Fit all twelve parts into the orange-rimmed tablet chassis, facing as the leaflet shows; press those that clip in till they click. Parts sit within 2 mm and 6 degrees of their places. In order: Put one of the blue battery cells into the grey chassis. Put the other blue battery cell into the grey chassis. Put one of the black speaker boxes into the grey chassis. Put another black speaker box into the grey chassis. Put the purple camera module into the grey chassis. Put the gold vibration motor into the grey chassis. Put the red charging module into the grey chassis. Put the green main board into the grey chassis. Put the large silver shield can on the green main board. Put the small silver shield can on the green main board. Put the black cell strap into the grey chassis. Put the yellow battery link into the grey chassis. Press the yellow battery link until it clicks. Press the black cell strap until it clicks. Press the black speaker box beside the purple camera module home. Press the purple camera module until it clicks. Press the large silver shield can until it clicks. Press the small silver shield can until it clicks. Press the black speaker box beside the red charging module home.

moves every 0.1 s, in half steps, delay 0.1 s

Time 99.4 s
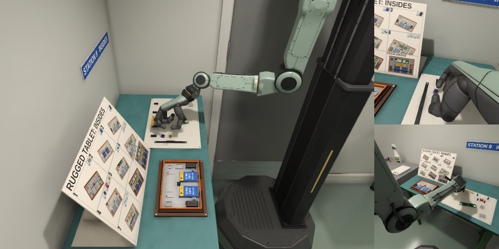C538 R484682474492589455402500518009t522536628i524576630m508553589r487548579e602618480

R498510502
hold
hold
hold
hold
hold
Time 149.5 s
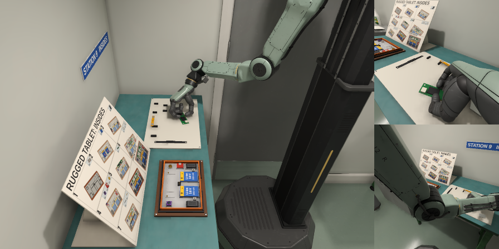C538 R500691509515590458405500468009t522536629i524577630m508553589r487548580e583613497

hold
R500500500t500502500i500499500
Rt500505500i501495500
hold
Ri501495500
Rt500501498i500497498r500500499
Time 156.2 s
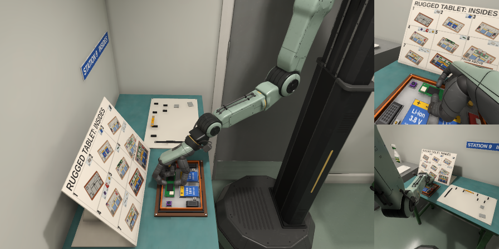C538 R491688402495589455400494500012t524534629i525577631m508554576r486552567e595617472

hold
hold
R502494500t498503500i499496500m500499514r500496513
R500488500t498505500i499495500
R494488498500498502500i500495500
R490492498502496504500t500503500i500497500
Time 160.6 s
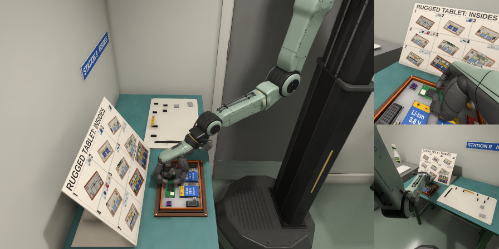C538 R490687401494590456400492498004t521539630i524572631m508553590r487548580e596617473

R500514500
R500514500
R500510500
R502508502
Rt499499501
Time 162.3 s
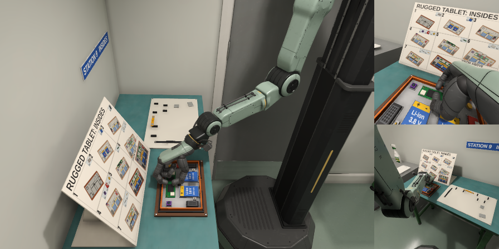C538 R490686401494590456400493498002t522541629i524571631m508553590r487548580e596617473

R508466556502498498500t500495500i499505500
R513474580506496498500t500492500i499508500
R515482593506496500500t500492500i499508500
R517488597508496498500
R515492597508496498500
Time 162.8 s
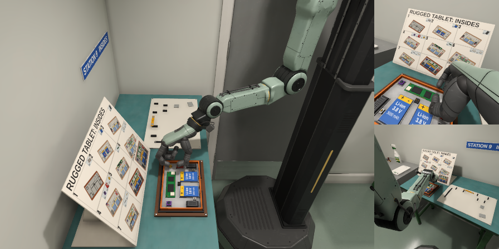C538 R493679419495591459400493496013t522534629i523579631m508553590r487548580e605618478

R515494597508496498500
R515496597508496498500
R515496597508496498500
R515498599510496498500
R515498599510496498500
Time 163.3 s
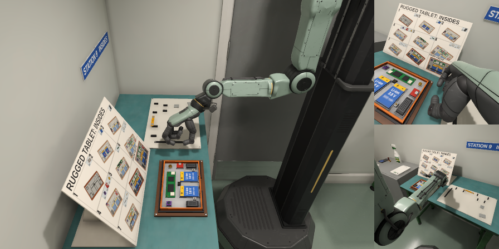C538 R498677446498594465400495492016t522532629i523581631m508553590r487548580e614617479

R515498597508496498500
R515500597508496498500
R515502599510496498500
R515502599510496498500
R515502599510496498500
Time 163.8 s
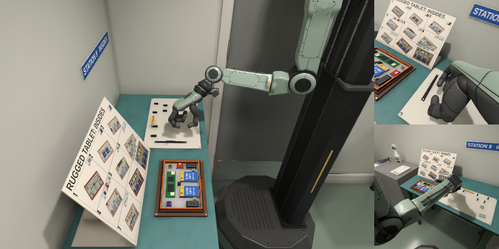C538 R502676473500596472401496488016t522532629i523581631m508553590r487548580e615617476

R515502599510496498500
R515502599510496498500
R515504599510496498500
R513504598510496498500
R515504599508496496500
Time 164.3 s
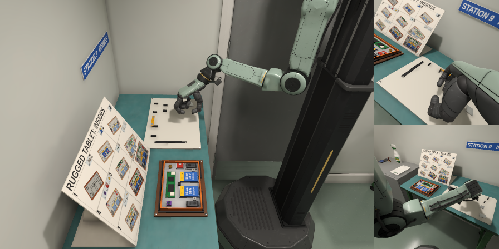C538 R507677501501598480401497483016t522532629i523581631m508553590r487548580e608618477

R515506601508496496500
R515508599510496498500
R515510597508496498500
R513512596508498498500
R511516582506498498500
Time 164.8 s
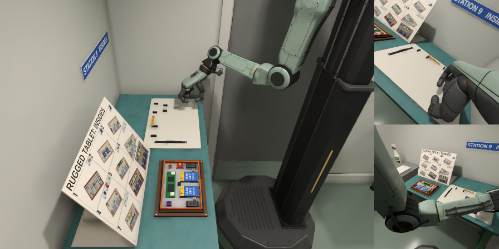C538 R511679528502599486402499479016t522532629i523581631m508553590r487548580e599617486

R510518564
R507518544
R503518526
R502516512
R500510504
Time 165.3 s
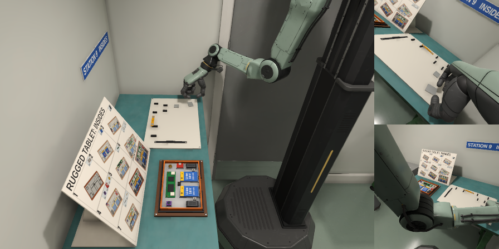C538 R514684544503599488402500478016t522532629i523581631m508553590r487548580e593616495

hold
hold
hold
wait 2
R496502496
R492506490
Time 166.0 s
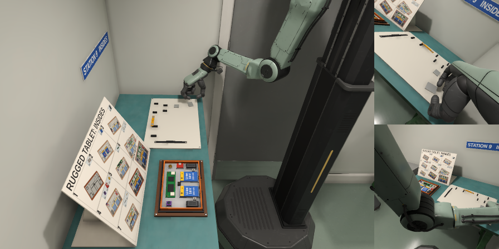C538 R514685545503599489402500478016t522532629i523581631m508553590r487548580e593615496

R485516481500498500500
R479522477
R485522483502498502500
R494520494
R500514498
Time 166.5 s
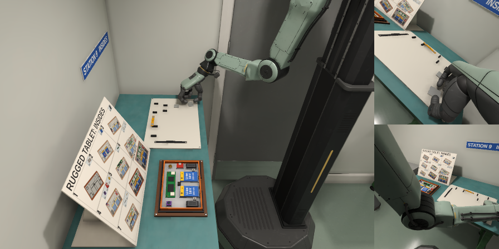C538 R510689540503599489403500477016t522532629i523581631m508553590r487548580e592615495

R500506500
hold
hold
Rt500502500i500498500
Rt500506500i501495500
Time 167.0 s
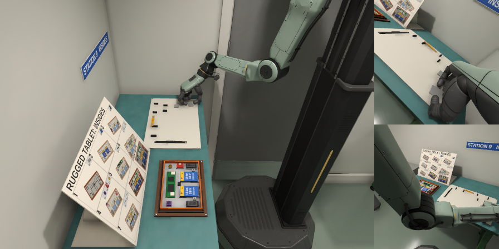C538 R510691540502599490403500477016t522532629i523581631m508553590r487548580e592615495

Ri501495500
Ri501494500
Rt500499500i500498500
Rt500499498i500497498m500500499r500500499
Rt501503497i501494497m500499496r500500496
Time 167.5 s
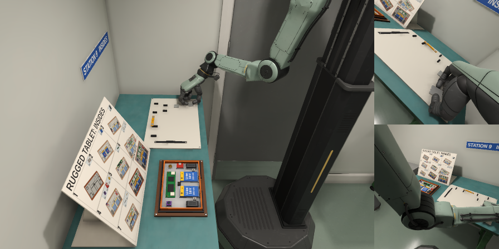C538 R510691540502599490403500477009t522536629i524576631m508553590r487548580e592615495

Rt501507496i501492496
Ri501493497m500500496r500500496
Rt500509496i501491496m500500496r500500497
Rm500500496r500500497
Rm500500496r500501497
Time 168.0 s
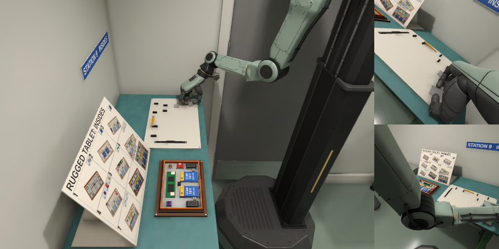C538 R510691540502599490403500477009t523535629i524575630m508552584r487548574e592615495

Rm500500496r500501497
hold
Rm500500496r500501497
hold
R500494500
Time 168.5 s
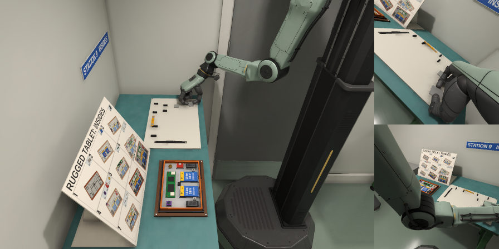C538 R510691540502599490403500477009t522535629i524575631m508552578r486550570e592615495

R500486498m500502499r500501498
R498472488
R497460474
R494462448498502500500
R491470420498504500500
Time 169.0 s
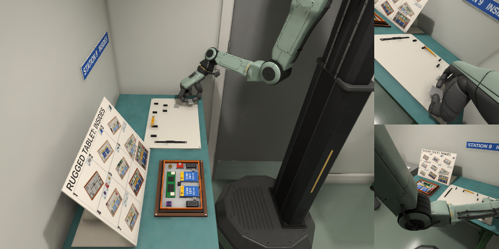C538 R509684536502599490403500477010t522535629i524575631m508554576r486551567e594616492

R487476406500504502500
R487484404500504502500
R487490404498506502500
R487492404498506502500
R487494404498504502500
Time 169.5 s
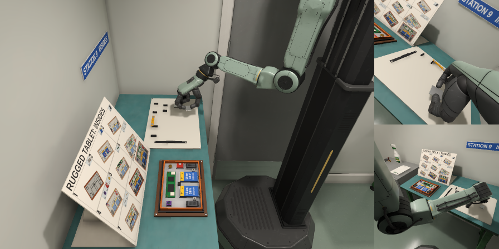C538 R506679510501599489402499482010t522535629i524575631m508554576r486551567e604618480

R487494402498504502500
R487496402498506502500
R487498404498506502500
R487498404498504502500
R487498404498504504500
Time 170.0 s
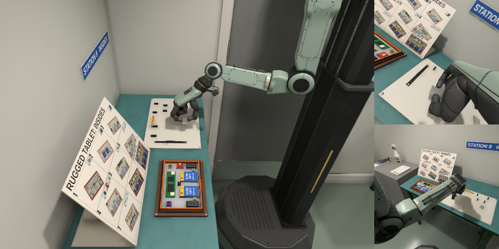C538 R502678483500599489401498487010t522535629i524575631m508554576r486551567e614617476

R487500402498506502500
R487500402500506502500
R487500404500504502500
R487502404498504502500
R487502404498506502500
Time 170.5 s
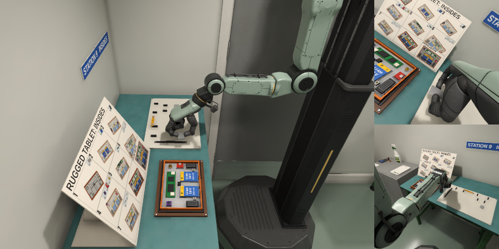C538 R498678456498599490400497492010t522535629i524575631m508554576r486551567e615617479

R485502403498506502500
R487504404498504502500
R487504402498504502500
R487506404498504500500
R485506403498504500500
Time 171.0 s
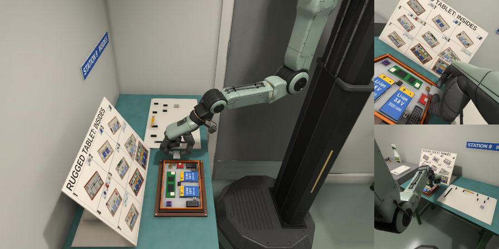C538 R495679428495599489400495497010t522535629i524575631m508554576r486551567e606618478

R485508403498504502500
R487512406500504502500
R491516420
R492518438
R495522462498500500500
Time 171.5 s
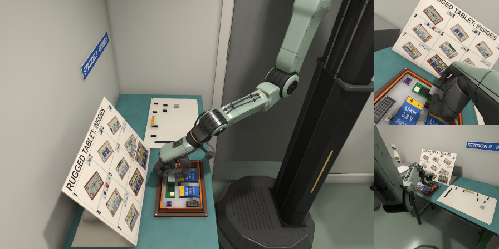C538 R491682404494599490400494500010t522535629i524575631m508554576r486551567e593616468

R497522480
R500516492
R500510500
hold
hold
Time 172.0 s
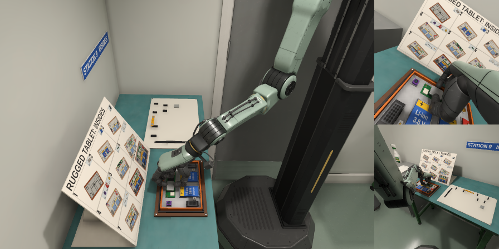C538 R491687400494599489400494500010t522535629i524575631m508554576r486551567e589615464

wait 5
R502502500
R502504498500502498500
R500506498
R500508500
R500508502
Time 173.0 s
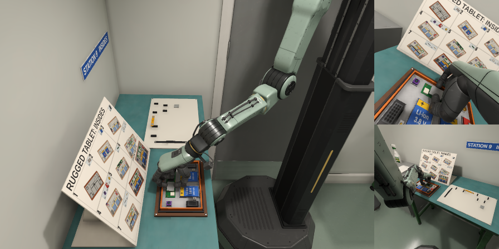C538 R491688399495599489400495501010t522535629i524575631m508554576r486551567e589615464

R500506500t500507497i501493497r500501500
R500504500t500502499i500498499r500501500
Rt500499500i500501500r500499500
Rr500499500
Rt500499500i500502500
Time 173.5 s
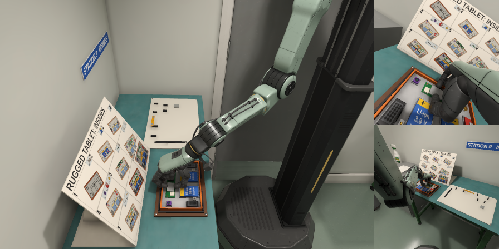C538 R491689399494599489400495501010t522535629i524575630m508554576r486552567e589615464

Rt500498500
Rt500497500i499504501
Rt500498500i499505501
Ri499505501
Ri499504501
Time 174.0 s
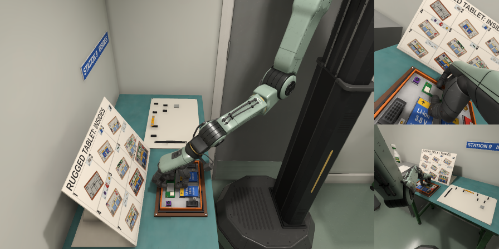C538 R491689399495599489400495501014t522532629i523577630m508554576r486551567e589615464

Ri499504502
hold
Ri499504502
hold
R498496500
R498488502
R500472514500504500500
R501460530498508500500m500499505r500499504
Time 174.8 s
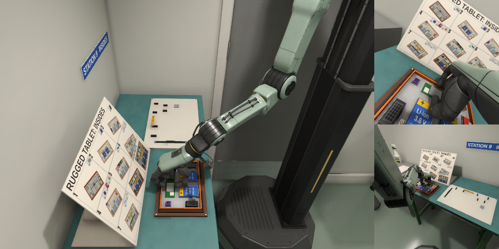C538 R491687400495599489400495501017t522532629i523582631m508554576r486551567e589615464

R504462558496518500500i500499499m500500507r500498507
R505470582494528500500m500500507r500498509
R505480596492534500500m500500507r500499507
R503486600492534500500m500499506r500500505
R503492600492536502500m500499505
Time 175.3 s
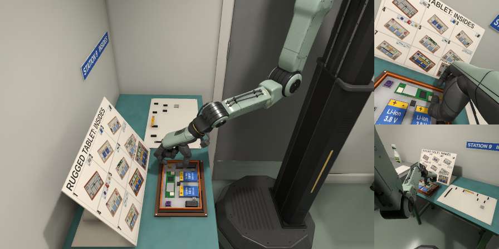C538 R492678420492598485403496524016t522532629i523581631m508553586r487548577e597617472

R505494600494538502500
R505496598494536502500r500500501
R505496596494536504500
R505498596494538504500
R503500596494538504500
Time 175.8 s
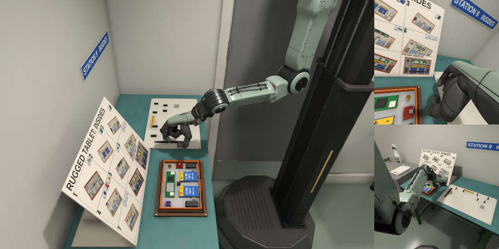C538 R492676447484597481417497556016t522532629i523581631m508553589r487549580e607618479

R503500592494536506500
R505502592496536506500
R503500592496536506500
R503500594496538506500
R503502594496538508500
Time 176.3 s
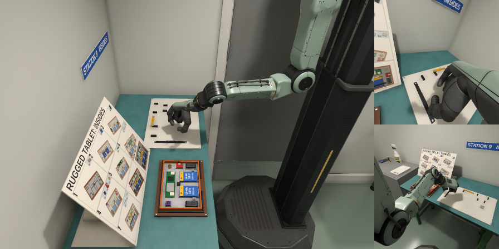C538 R493676472473595482441498581016t522532629i523581631m508553589r487549580e613617480

R503504594496536508500
R505504596498536508500
R505504598498538508500
R503506600498538508500
R501508600500536508500
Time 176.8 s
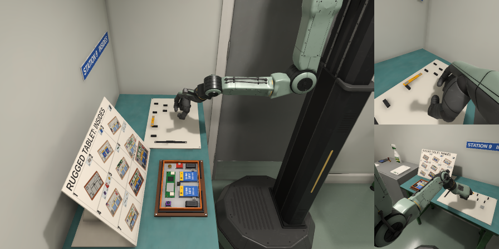C538 R494677499461591489472500596016t522532629i523581631m508553589r487549580e615617479

R503510600500536506500
R503512598500534506500
R501516586502522506500
R502520568502512502500
R503522546
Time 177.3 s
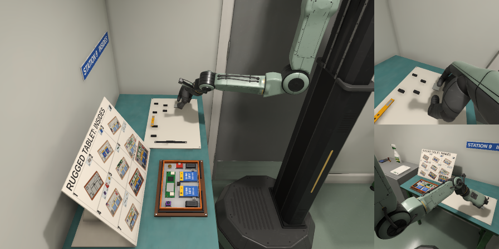C538 R494680525454589499498500600016t522532629i523581631m508553589r487549580e609618478

R499520528
R500516512
R500510502
R500504500
R500502500
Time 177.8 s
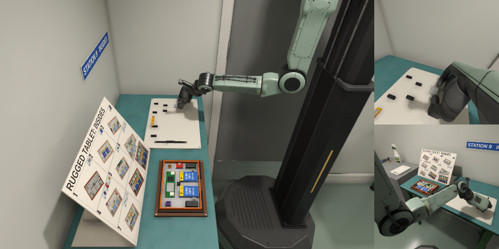C538 R494684530454589500499500600016t522532629i523581631m508553589r487549580e606618479

hold
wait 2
R496502504
R492506510500500502500
R485514518500498502500
R481520523
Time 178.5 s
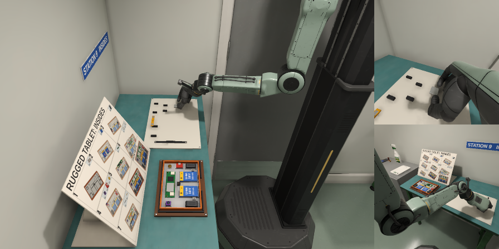C538 R494685531454589500500500600016t522532629i523581631m508553589r487549580e605618479

R487522518500498500500
R496520508
R500512502
R500506500
hold
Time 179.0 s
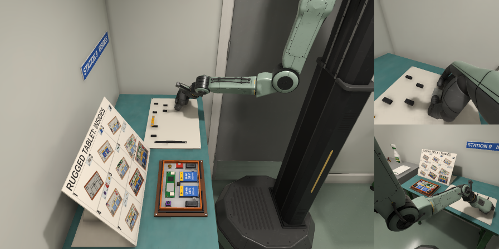C538 R491690535454589499498500600016t522532629i523581631m508553589r487549580e601618480

hold
Rt500501500i500498500
Rt500505500i501495500
Ri501495500
Ri501495500
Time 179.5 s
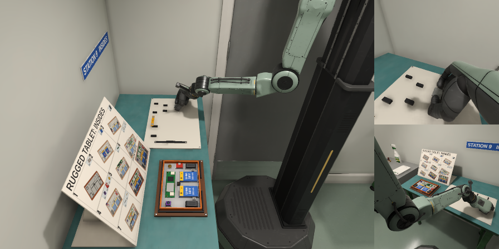C538 R491691535454589499498500600013t522533629i523579631m508553589r487549580e600618480

Ri500495500
Rt500498499i500499499
Rt501501498i501496498m500500498r500500498
Rt501506497i501494497m500499496r500500496
Rt501508497i501493497
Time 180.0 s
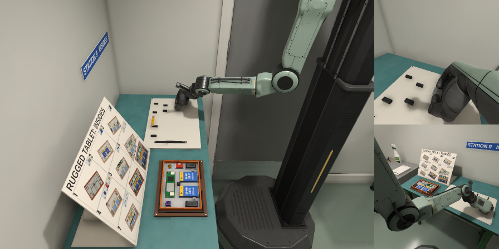C538 R491691535454589499498500600010t523535628i524575630m508553588r487549579e601618480

Rt500509497i501491497m500500496r500500496
Rm500500496r500500497
Ri502491496m500500496r500500497
Rm500500496r500501497
hold
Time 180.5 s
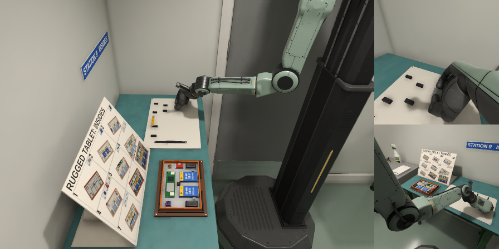C538 R491691535454589499498500600009t522535629i524575631m508552582r487549573e601618480

Rm500500496r500501497
R500500500
R500494500m500501497r500501497
R500486498
R500472488500496500500
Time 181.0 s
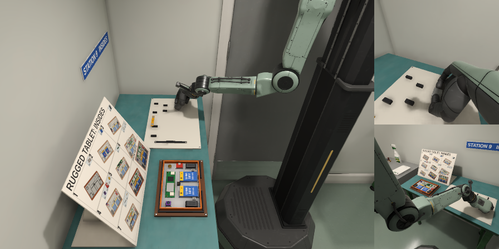C538 R491690535454589499498500600009t522535629i524575631m508553577r486550569e601618480

R501460474500492500500
R500458446500482500500
R499466420500470500500
R497476408502464500500
R497484404502462500500
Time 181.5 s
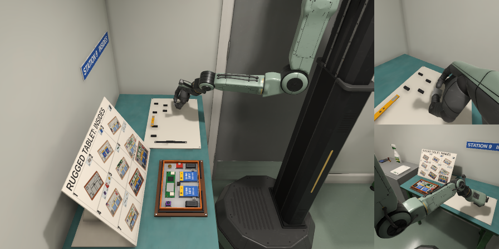C538 R491680521455589492481499598009t522535629i524575631m508553576r486551568e608618478

R499490406500462502500
R499494408498462502500
R497494408498462502500
R497496408500462500500
R497498410500462500500
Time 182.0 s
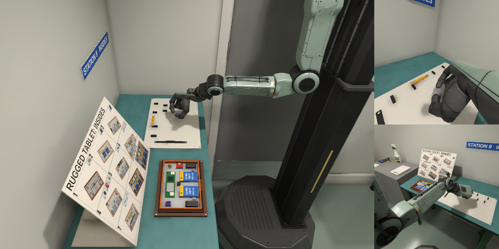C538 R491678494460589478448498586009t522535629i524575631m508553576r486551568e617617478

R497498412498462502500
R499498412498462502500
R499500410500462502500
R497500410500462500500
R497500410498462500500
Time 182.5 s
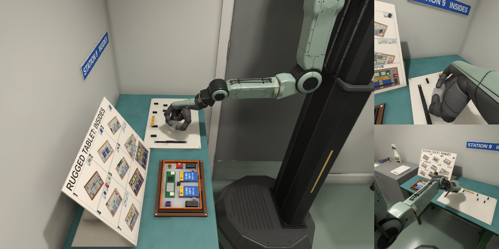C538 R491677469469589467422496563009t522535629i524575631m508553576r486551568e619617480

R497502410498462502500
R497504410498462502500
R497502408498464500500
R497502406498464500500t502509496i501491496m500501499r500501499
R497506404498462502500
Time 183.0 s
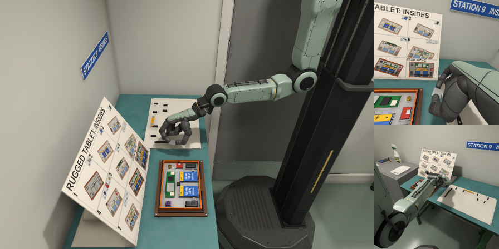C538 R491678444482589458406496533009t522535629i524575631m508553576r486551568e615617480

R495506402498462502500
R495510400498462500500
R495514402498466500500
R497518416498476500500
R498520434500488500500
